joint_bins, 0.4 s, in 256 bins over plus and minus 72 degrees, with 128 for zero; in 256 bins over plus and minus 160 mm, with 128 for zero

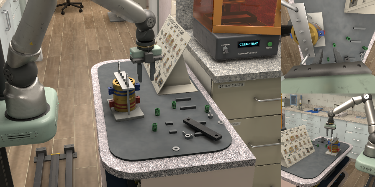R joints 44 26 55 112 -26 55 -74, 491 5 161, 0 0 -100, 99 14 0, 35. Torso joints 482. Base. Camera 283 -1300 741, 13 89 -44, 99 -15 -3

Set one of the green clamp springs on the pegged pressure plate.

120 146 117 122 113 121 133 82 127 128 128 128
